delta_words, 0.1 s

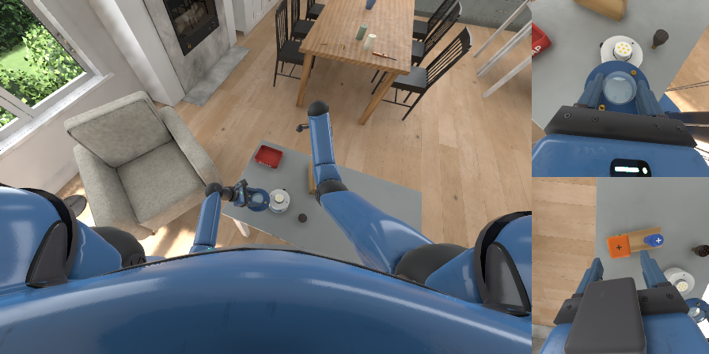R 270 677 520, 34 94 -4, -11 0 -99, 68. L -44 812 316, 75 65 12, 16 0 -99, 57. Base. Camera 932, 0 88 47, 100 0 0

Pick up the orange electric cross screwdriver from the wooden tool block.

R right 19 down 11 near 2 L right 25 up 1 away 4 close 10 B500500500
